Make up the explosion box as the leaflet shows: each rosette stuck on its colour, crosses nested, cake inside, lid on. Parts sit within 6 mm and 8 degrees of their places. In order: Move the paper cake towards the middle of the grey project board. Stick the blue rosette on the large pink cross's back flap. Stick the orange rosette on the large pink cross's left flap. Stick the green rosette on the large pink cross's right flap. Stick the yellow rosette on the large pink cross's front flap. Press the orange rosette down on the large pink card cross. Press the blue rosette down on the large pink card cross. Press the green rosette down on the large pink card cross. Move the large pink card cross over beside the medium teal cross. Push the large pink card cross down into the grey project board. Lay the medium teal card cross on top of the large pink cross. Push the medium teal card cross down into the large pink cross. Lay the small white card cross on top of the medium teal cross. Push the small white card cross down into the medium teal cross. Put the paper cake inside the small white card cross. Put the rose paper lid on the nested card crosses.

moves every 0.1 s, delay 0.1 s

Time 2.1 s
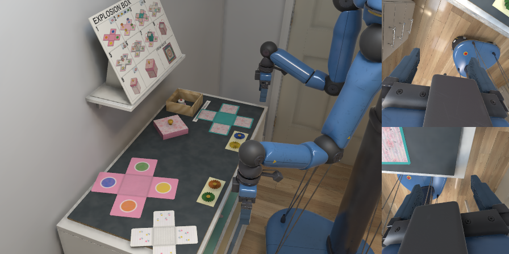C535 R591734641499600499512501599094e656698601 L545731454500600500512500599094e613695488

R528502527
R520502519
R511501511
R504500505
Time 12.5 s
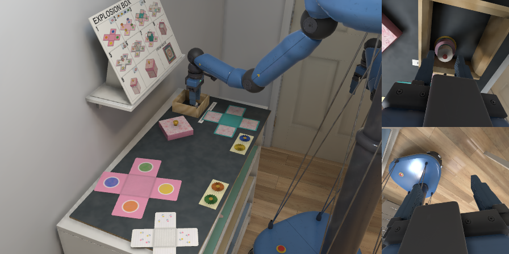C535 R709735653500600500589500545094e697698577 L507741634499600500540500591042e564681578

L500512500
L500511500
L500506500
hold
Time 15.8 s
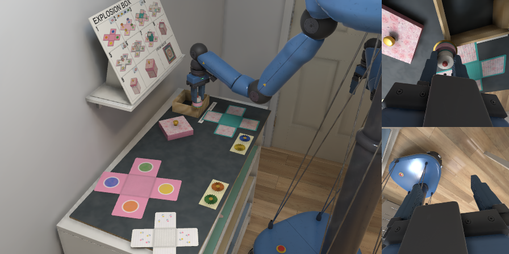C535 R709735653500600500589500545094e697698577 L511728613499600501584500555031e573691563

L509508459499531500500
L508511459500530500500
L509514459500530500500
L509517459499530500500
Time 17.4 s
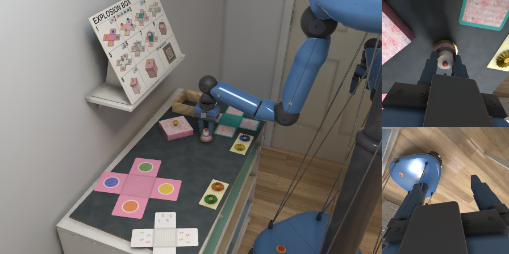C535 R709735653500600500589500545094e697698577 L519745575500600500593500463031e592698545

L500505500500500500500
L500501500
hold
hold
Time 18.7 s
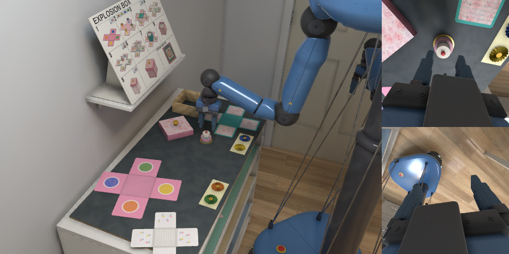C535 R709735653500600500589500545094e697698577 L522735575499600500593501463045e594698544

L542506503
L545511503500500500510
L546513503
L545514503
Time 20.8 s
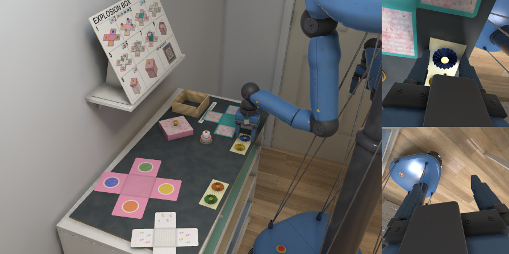C535 R709735653500600500589500545094e697698577 L561752578500600500593500463058e621695524

hold
hold
hold
L500500500500500500497
hold
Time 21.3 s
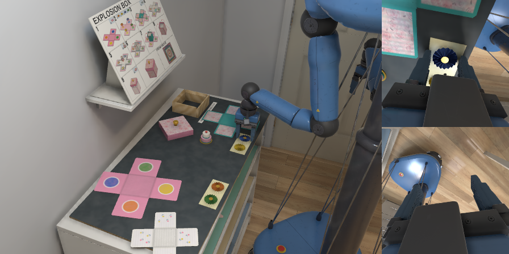C535 R709735653500600500589500545094e697698577 L561752578500600501593500463051e621695524

L500500500500500500497
hold
L500500499500500500497
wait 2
L500500500
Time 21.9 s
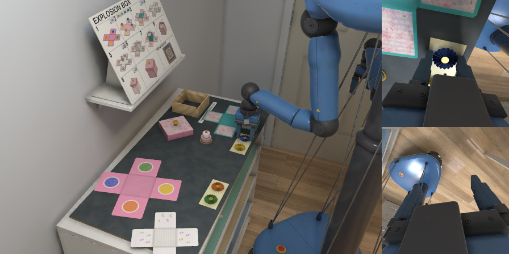C535 R709735653500600500589500545094e697698577 L561752577500600501593500463047e621695524

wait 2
L500493500
L500485500
L500482500
L500484500
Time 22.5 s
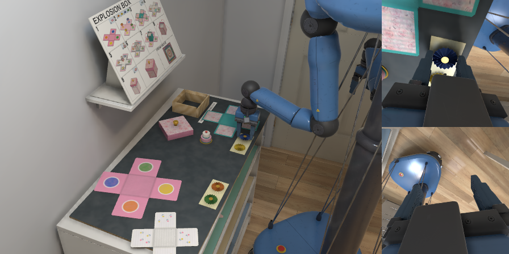C535 R709735653500600500589500545094e697698577 L561748577500600501593500463047e621695524

L500491500
hold
hold
hold
B498503501
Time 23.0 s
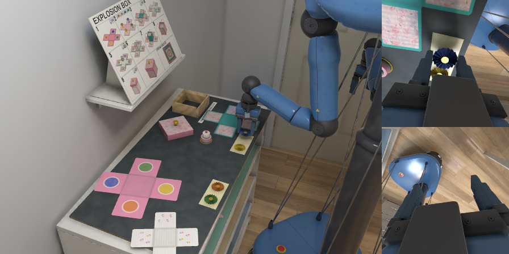C535 R709735653500600500589500545094e697698577 L561745577500600501593500463047e620696524

B496507501
B493513502
B490518503
B487522505
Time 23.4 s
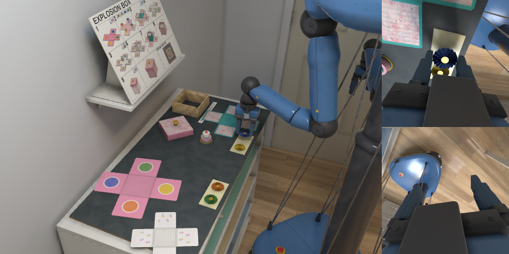C535 R708735651500600500589500545094e695698574 L560745575500600500593500463047e618696521

B484526505
B482530506
L500499499 B480534506
B479536507
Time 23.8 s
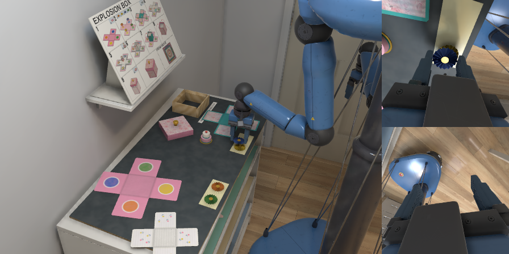C535 R698735640500600500588500547094e687698564 L552745562500600500594500465047e612696509

B478539507
B476540508
B475542508
B475542508
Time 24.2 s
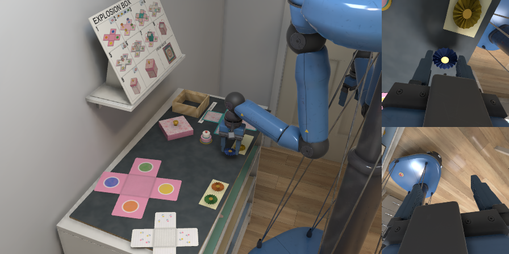C535 R684735622500600500587500549094e673698543 L539745540500600500594500467047e599696486

B475543508
B476541508
B477540508
B477538508
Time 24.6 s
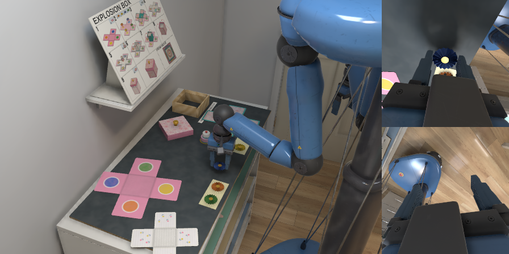C535 R670735603500600500586500551094e662698525 L528745518500600501595500469047e589696467

B478536507
B481533506
B483530506
B485526505
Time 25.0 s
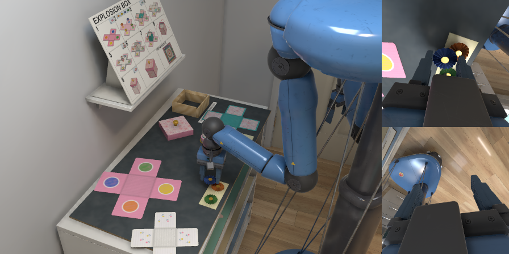C535 R659735588500600500585500553094e653698510 L518745499500600501596500471047e581696450

B487522504
B490517503
B493512503
B496507502
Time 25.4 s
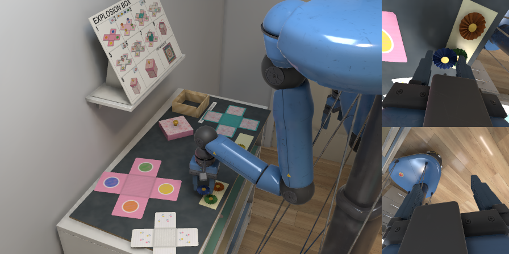C535 R653735579500600500584500554094e648698502 L513745489500600501596500473047e578696442

hold
hold
L493500503
L483501504
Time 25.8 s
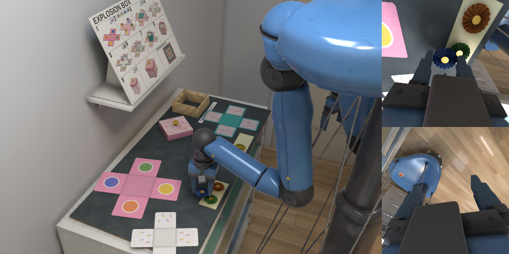C535 R652735579500600500584500554094e648698502 L512745488500600500596500473047e576696442

L471502506500501500500
L460503507500502500500
L453504509500502500500
L450504511500502500500
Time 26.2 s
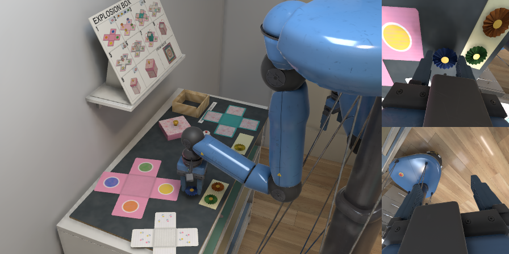C535 R652735578500600500584500554094e648698502 L498746491500600501596500471047e564698452

L448503512
L448502512500502501500
L449502511
L449502511499502500500
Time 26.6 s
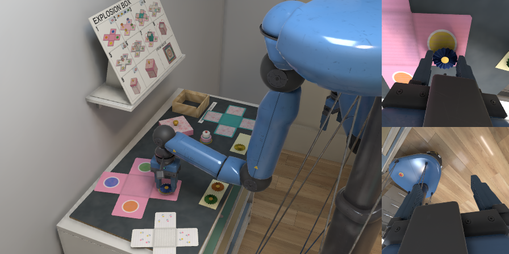C535 R652735579500600500584500554094e648698502 L475748496500600501595500468047e544697462

L448502512
L448501513500502501500
L448500514
L449500514500502501500
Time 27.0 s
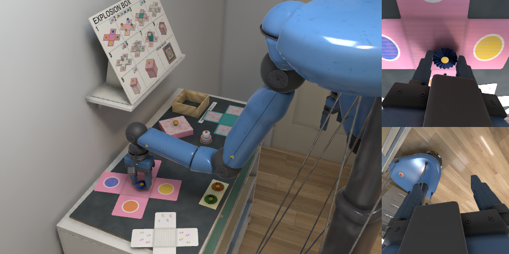C535 R652735579500600500584500554094e648698502 L455749501501600500594499466047e527692469

L453500513
L459499511500501500500
L470499508500501500500
L480499506500501501500
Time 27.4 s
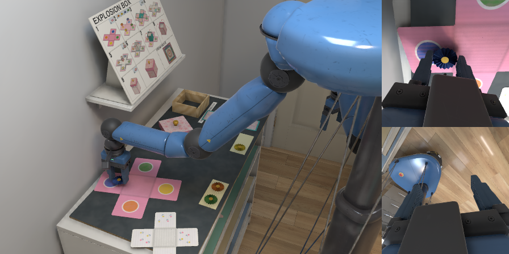C535 R652735579500600500584500554094e648698502 L434749507501600499593499464047e506680477

L491500503
L498499501
hold
hold
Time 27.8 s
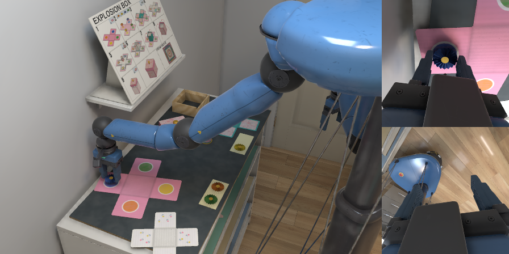C535 R652735579500600500584500554094e648698502 L428749508500600499593500463047e501674479

L500504499501500500500
L499507499
L499508499
L499507500
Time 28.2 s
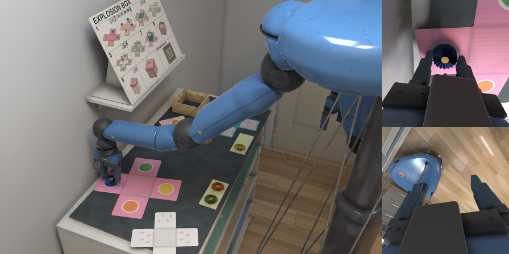C535 R652735579500600500584500554094e648698502 L428751508500600500593500463047e500674479

L500505500
hold
hold
L501501500
hold
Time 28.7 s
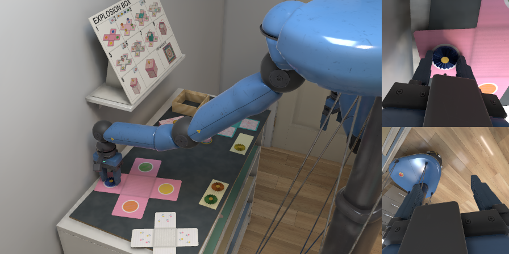C535 R652735579500600500584500554094e648698502 L428752508500600500593500463047e499673479

hold
L500502500
hold
L500503500
L500503500500500500511
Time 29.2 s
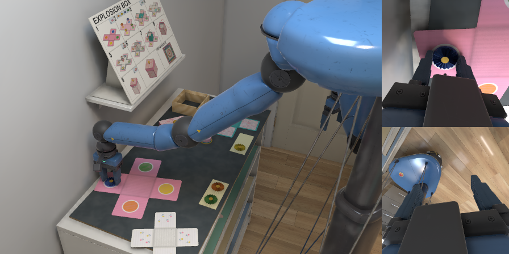C535 R652735579500600500584500554094e648698502 L428753508500600500593500463047e499673479

hold
hold
L500502500
hold
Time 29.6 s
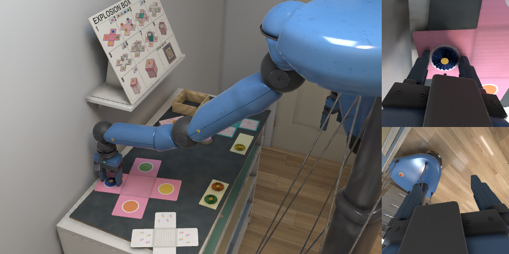C535 R652735579500600500584500554094e648698502 L428753508500600500593500463058e499673479

hold
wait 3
L500500499
hold
hold
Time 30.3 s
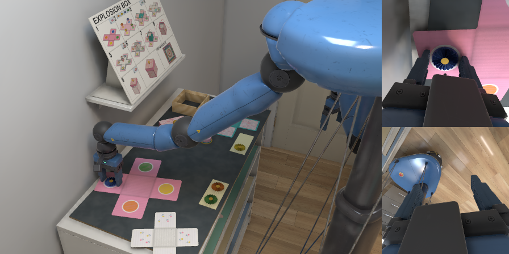C535 R652735579500600500584500554094e648698502 L428753508500600500593500463058e499673479

hold
L500494500
L501488499
L508486492
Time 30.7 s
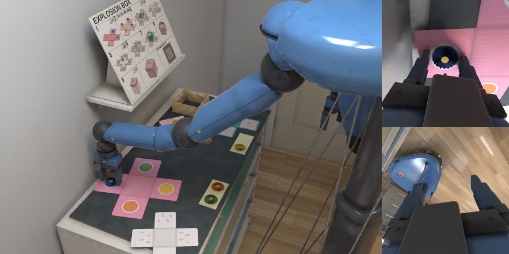C535 R652735579500600500584500554094e648698502 L428751508500600500593500463058e500674478

L518488484
L532491480
L543493480
L550497483
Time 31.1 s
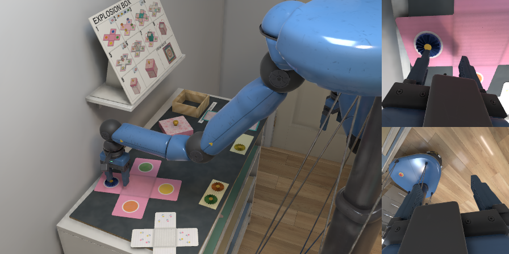C535 R652735579500600500584500554094e648698502 L441747500500600500593501463058e516687471

L552501488
L553503492
L554503495
L555502498
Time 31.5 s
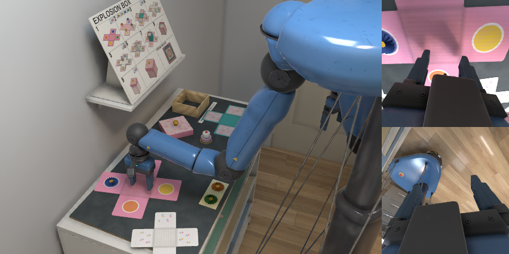C535 R652735579500600500584500554094e648698502 L461747496499600500593501463058e532694466

L554500500
L554499503
L554499505
L553498507
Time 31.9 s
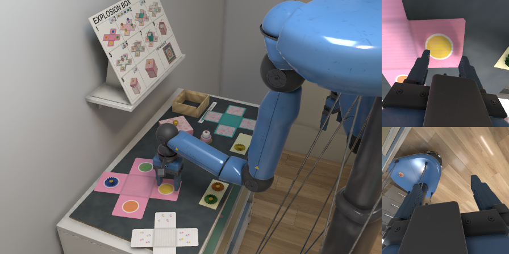C535 R652735579500600500584500554094e648698502 L485747497499600500593501463058e552699458

L553498507
L553498507
L552498507
L548498507
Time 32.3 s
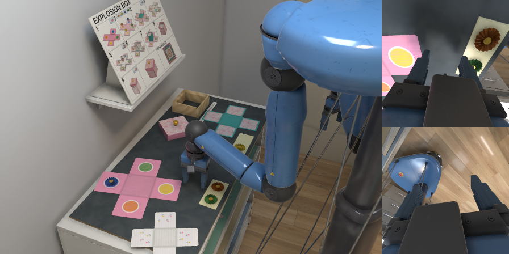C535 R652735579500600500584500554094e648698502 L512746500499600500593501463058e569697444

L543498506
L533499505
L521500503
L510500502
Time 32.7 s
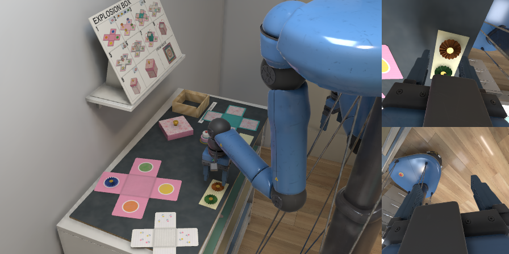C535 R652735579500600500584500554094e648698502 L527745502499600500593501463058e571696436

L503500501
hold
hold
L500508501
L501515501
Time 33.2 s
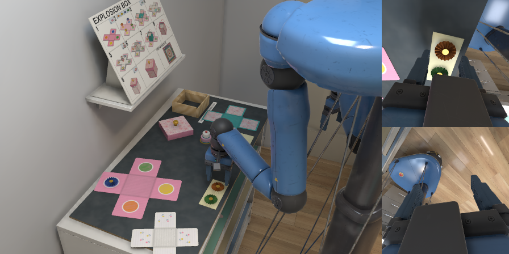C535 R652735579500600500584500554094e648698502 L527745502500600500593500463058e571696435

L501517500
L500515500
L500509500
hold
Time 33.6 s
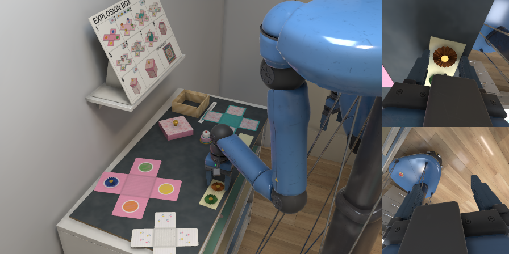C535 R652735579500600500584500554094e648698502 L528752502500600500593500463058e571696435

hold
L500500500500500500497
L500500500500500500496
hold
hold
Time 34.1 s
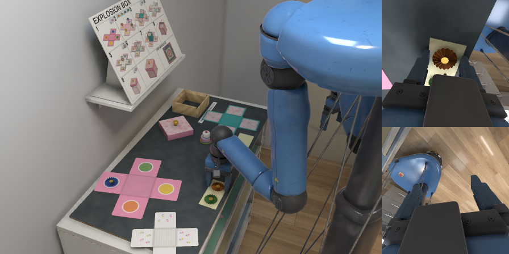C535 R652735579500600500584500554094e648698502 L528753502500600500593500463054e571696435

L500499500500500500497
hold
L500500500500500500497
hold
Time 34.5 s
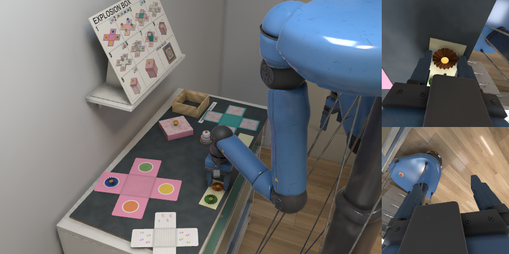C535 R652735579500600500584500554094e648698502 L528753502500600500593500463048e571696435

L500500499500500500497
hold
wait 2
L500496500
L499492500
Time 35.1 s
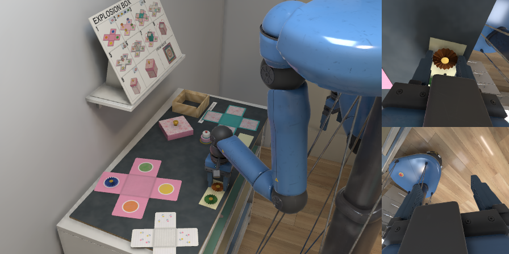C535 R652735579500600500584500554094e648698502 L528752502500600500593500463047e571695435

L495487499
L488485496
L475488492
L463492489
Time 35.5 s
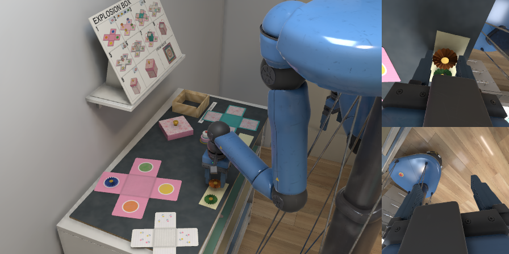C535 R652735579500600500584500554094e648698502 L524747501500600500593500463047e571696436

L456496487
L453499486
L451500485
L451500484
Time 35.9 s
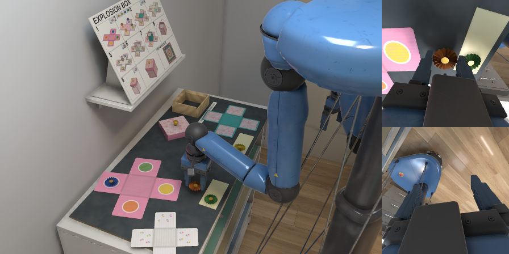C535 R652735579500600500584500554094e648698502 L504745495500600501593500463047e569698447

L451501484
L451501485
L452500485
L451500485
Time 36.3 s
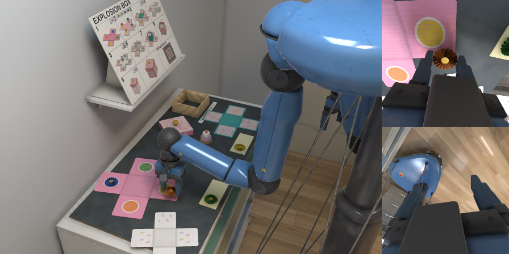C535 R652735579500600500584500554094e648698502 L482746488500600501593500463047e557699456

L451500485
L453500485
L457500487
L462500489
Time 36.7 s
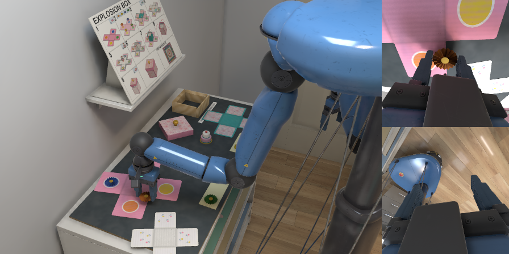C535 R652735579500600500584500554094e648698502 L459746481500600500593500463047e536696461

L472500491
L482499494
L491499497500500500500
hold
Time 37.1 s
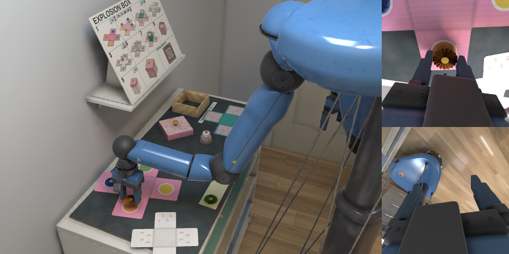C535 R652735579500600500584500554094e648698502 L450746478501600500593500463047e528693461

hold
hold
hold
L500506500
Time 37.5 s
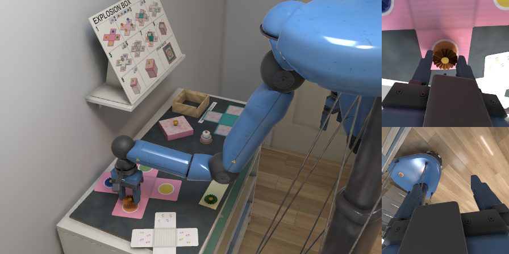C535 R652735579500600500584500554094e648698502 L450746478500600500593500463047e528693461

L500513500
L500515499
L500513499499500501500
L501507500
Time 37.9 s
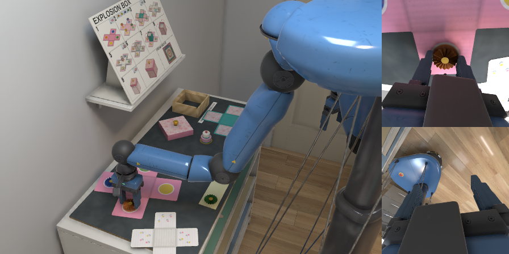C535 R652735579500600500584500554094e648698502 L450751478500600500593500463047e528693461

L500502500
L500500500
L500500500
L500501500
hold
L500501500
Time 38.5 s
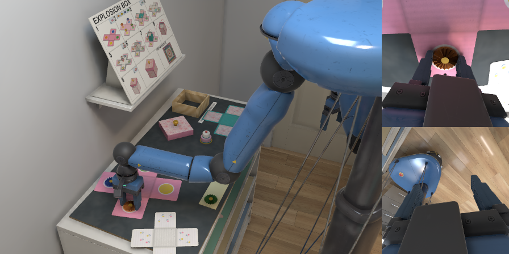C535 R652735579500600500584500554094e648698502 L450753478500600500593500463047e528694461

hold
L500502500
L500502500500500500511
hold
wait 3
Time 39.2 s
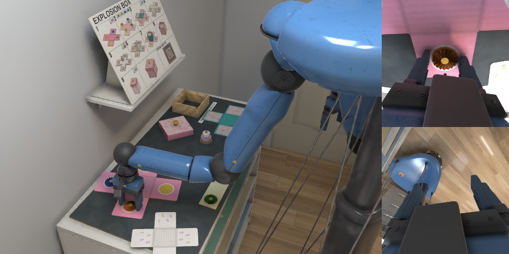C535 R652735579500600500584500554094e648698502 L450753478500600499593500463058e528694461

hold
L500494499
L502488500
L507486501
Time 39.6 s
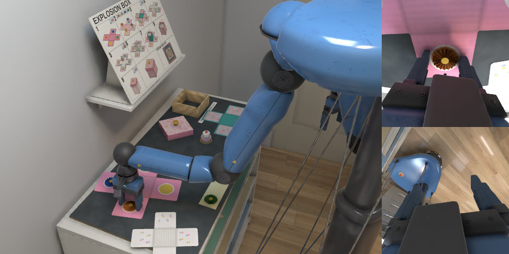C535 R652735579500600500584500554094e648698502 L450752478500600500593500463058e529694461

L514487502
L527490503
L538492504
L546495505
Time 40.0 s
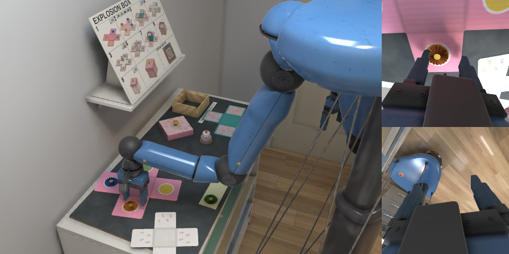C535 R652735579500600500584500554094e648698502 L456747479499600500593500463058e534696461

L550498506
L551500506
L550500506
L550500506
